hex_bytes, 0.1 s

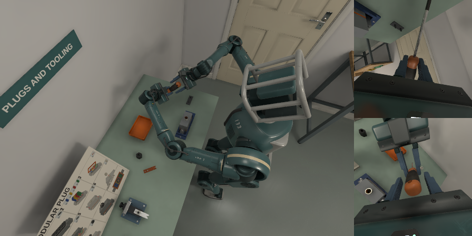R 3 844 707, -70 71 -1, -47 -45 76, 56. L -32 878 705, 53 53 65, -48 -44 76, 26. Base. Camera 1096, 1 86 51, 100 -2 0

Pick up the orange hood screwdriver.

8007FA80A8008008007DB800800800800800800FF3800800800
